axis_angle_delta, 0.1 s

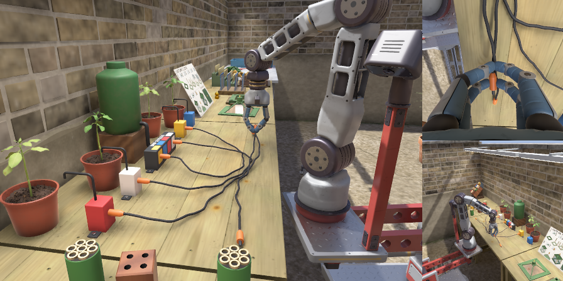R 511 -229 75, -1 1 -100, 99 -11 -1, 0, tips 19 -1 146, 18 9 146, -18 12 145, -18 -12 146. Base. Camera 686 881 409, 0 -95 -33, -100 1 -1

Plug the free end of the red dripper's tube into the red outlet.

position: 2.5 1.4 1.0; rotation: -0.03 -0.02 1.00 9.4; thumb: 0.0 2.7 -1.9; index: 0.0 -4.0 -2.8; middle: 0.0 -3.8 -2.5; ring: 0.0 4.0 -2.7
base: 0.0 0.0 0.0
